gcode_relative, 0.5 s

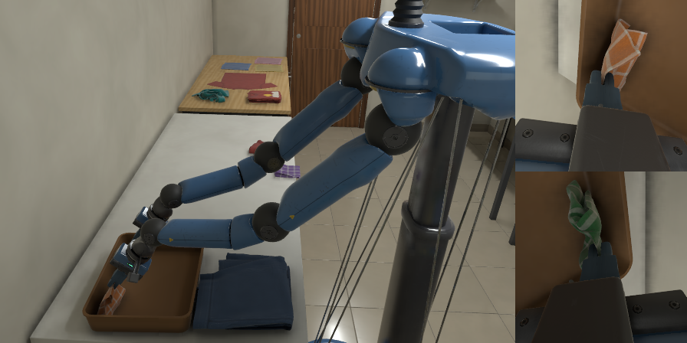R 764 -49 102, 60 0 -80, 80 0 60, 3. L 766 144 102, 60 0 -80, -80 -1 -60, 3. Base. Camera 322 1078 950, 4 -89 -45, -100 -5 2

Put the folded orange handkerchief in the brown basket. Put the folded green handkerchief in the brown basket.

T1 G91 G1 X-29.0 Y0.2 Z-29.6 A-0.2 B1.3 C0.0 S0.7
T2 G91 G1 X-28.5 Y0.4 Z-29.9 A0.3 B1.1 C0.0 S2.3
